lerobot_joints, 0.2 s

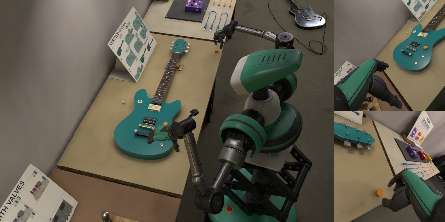R joints 133 80 -123 81 75 -54 34, 584 -576 52, -1 -2 -100, 89 -47 0, 22, tips 15 21 124, 15 72 125, 7 44 74, -10 40 66, -21 39 59. L joints 0 70 73 128 92 -113 20, 337 415 258, 0 0 -100, -100 0 0, 96, tips 15 12 123, 21 -106 124, 4 -106 125, -13 -107 122, -28 -104 102. Torso joints 144. Base. Camera -168 1114 1400, 39 -55 -74, -83 -55 -3
{"right_j1.pos": 133.1, "right_j2.pos": 79.7, "right_j3.pos": -123.1, "right_j4.pos": 80.6, "right_j5.pos": 74.9, "right_j6.pos": -53.8, "right_j7.pos": 34.3, "right_grip.pos": 23, "right_thumb_x.pos": 14.9, "right_thumb_y.pos": 20.9, "right_thumb_z.pos": 124.1, "right_index_x.pos": 15.4, "right_index_y.pos": 72.4, "right_index_z.pos": 125.5, "right_middle_x.pos": 6.6, "right_middle_y.pos": 43.8, "right_middle_z.pos": 73.9, "right_ring_x.pos": -9.7, "right_ring_y.pos": 40.0, "right_ring_z.pos": 65.8, "right_little_x.pos": -21.4, "right_little_y.pos": 38.8, "right_little_z.pos": 59.2, "left_j1.pos": 0.1, "left_j2.pos": 69.8, "left_j3.pos": 72.8, "left_j4.pos": 127.7, "left_j5.pos": 91.7, "left_j6.pos": -112.6, "left_j7.pos": 19.7, "left_grip.pos": 100, "left_thumb_x.pos": 15.0, "left_thumb_y.pos": 12.0, "left_thumb_z.pos": 123.1, "left_index_x.pos": 21.1, "left_index_y.pos": -105.7, "left_index_z.pos": 124.2, "left_middle_x.pos": 4.0, "left_middle_y.pos": -106.2, "left_middle_z.pos": 125.3, "left_ring_x.pos": -12.5, "left_ring_y.pos": -106.9, "left_ring_z.pos": 121.5, "left_little_x.pos": -28.2, "left_little_y.pos": -104.4, "left_little_z.pos": 102.2, "t1.pos": 143.9, "forward.pos": 0.0, "left.pos": 0.0, "turn_left.pos": 0.0}

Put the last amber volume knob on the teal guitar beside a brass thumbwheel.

{"right_j1.pos": 131.2, "right_j2.pos": 78.9, "right_j3.pos": -123.6, "right_j4.pos": 81.2, "right_j5.pos": 73.9, "right_j6.pos": -51.9, "right_j7.pos": 36.7, "right_grip.pos": 23, "right_thumb_x.pos": 14.9, "right_thumb_y.pos": 21.1, "right_thumb_z.pos": 124.1, "right_index_x.pos": 15.4, "right_index_y.pos": 72.4, "right_index_z.pos": 125.5, "right_middle_x.pos": 6.6, "right_middle_y.pos": 43.1, "right_middle_z.pos": 73.8, "right_ring_x.pos": -9.7, "right_ring_y.pos": 40.0, "right_ring_z.pos": 65.9, "right_little_x.pos": -20.9, "right_little_y.pos": 38.8, "right_little_z.pos": 58.4, "left_j1.pos": 0.1, "left_j2.pos": 69.8, "left_j3.pos": 72.8, "left_j4.pos": 127.7, "left_j5.pos": 91.7, "left_j6.pos": -112.6, "left_j7.pos": 19.8, "left_grip.pos": 100, "left_thumb_x.pos": 15.0, "left_thumb_y.pos": 12.0, "left_thumb_z.pos": 123.1, "left_index_x.pos": 21.1, "left_index_y.pos": -105.7, "left_index_z.pos": 124.2, "left_middle_x.pos": 4.0, "left_middle_y.pos": -106.2, "left_middle_z.pos": 125.3, "left_ring_x.pos": -12.5, "left_ring_y.pos": -106.9, "left_ring_z.pos": 121.5, "left_little_x.pos": -28.1, "left_little_y.pos": -104.4, "left_little_z.pos": 102.2, "t1.pos": 143.8, "forward.pos": 0.0, "left.pos": 0.0, "turn_left.pos": 0.0}
